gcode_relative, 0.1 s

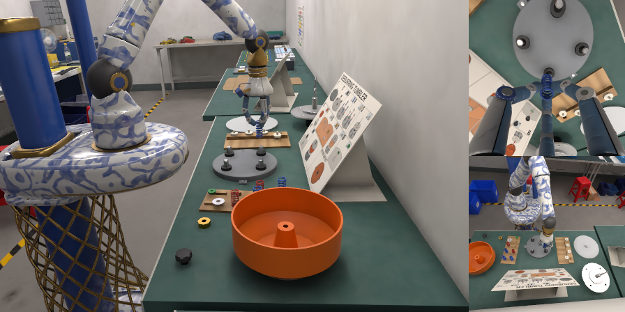R 437 219 143, 0 -1 -100, -36 93 -1, 18, tips 0 -17 146, 15 8 146, -15 8 147. Base. Camera 454 -873 506, -9 91 -40, 100 7 -6

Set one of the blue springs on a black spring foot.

G91 G1 X1.1 Y4.3 Z-1.8 A0.0 B0.0 C0.0 S3.3
